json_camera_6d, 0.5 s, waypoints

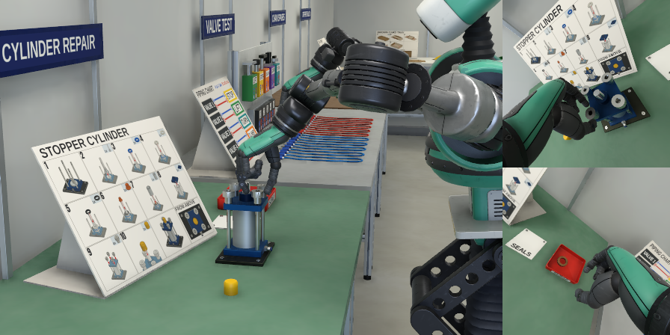R 116 -123 1888, 0 98 22, -98 -5 21, 22, tips 15 22 124, 15 73 126, 7 44 74, -10 40 66, -21 39 59. L 11 42 1506, 0 97 23, 99 2 -10, 16, tips 15 -25 124, 15 -69 125, 6 -43 72, -10 -40 62, -22 -40 57. Base. Camera 525, 0 -98 -22
{"right": {"position": [0.116, -0.123, 1.888], "rotation": [-0.214, 0.212, -0.954, -0.977, -0.046, 0.209], "gripper": 0.022, "thumb": [0.015, 0.022, 0.124], "index": [0.015, 0.073, 0.126], "middle": [0.007, 0.044, 0.074], "ring": [-0.010, 0.040, 0.066], "little": [-0.021, 0.039, 0.059]}, "left": {"position": [0.011, 0.042, 1.506], "rotation": [0.102, -0.227, 0.969, 0.995, 0.022, -0.100], "gripper": 0.016, "thumb": [0.015, -0.025, 0.124], "index": [0.015, -0.069, 0.125], "middle": [0.006, -0.043, 0.072], "ring": [-0.010, -0.040, 0.062], "little": [-0.022, -0.040, 0.057]}, "base": [0.000, 0.000, 0.000]}

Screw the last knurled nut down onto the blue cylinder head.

{"right": {"position": [0.115, -0.123, 1.888], "rotation": [-0.214, 0.210, -0.954, -0.977, -0.046, 0.209], "gripper": 0.022, "thumb": [0.015, 0.021, 0.124], "index": [0.015, 0.072, 0.126], "middle": [0.006, 0.044, 0.074], "ring": [-0.010, 0.041, 0.065], "little": [-0.021, 0.040, 0.058]}, "left": {"position": [0.012, 0.046, 1.508], "rotation": [-0.891, -0.102, 0.441, 0.453, -0.196, 0.870], "gripper": 0.015, "thumb": [0.016, -0.025, 0.124], "index": [0.015, -0.068, 0.125], "middle": [0.006, -0.043, 0.073], "ring": [-0.010, -0.040, 0.065], "little": [-0.021, -0.039, 0.060]}, "base": [0.000, 0.000, 0.000]}
